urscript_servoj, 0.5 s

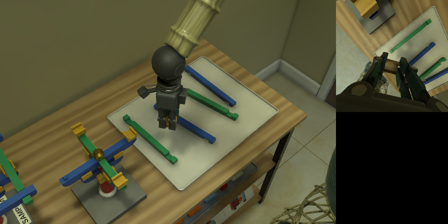R joints 132 15 39 111 -54 -48 56, 659 -12 250, 0 0 -100, 13 -99 0, 31. Torso joints 705. Base. Camera 420 650 1147, 22 -59 -78, -94 -34 0
servoj([2.2969, 0.2538, 0.6861, 1.9422, -0.9500, -0.8319, 0.9777])
rq_move(184)
set_torso([0.705])
set_base([0.000, 0.000, 0.0000])

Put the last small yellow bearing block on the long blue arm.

servoj([2.1889, 0.1586, 0.8512, 1.6714, -0.9135, -1.0173, 0.6513])
rq_move(204)
set_base([0.000, 0.000, -0.0002])
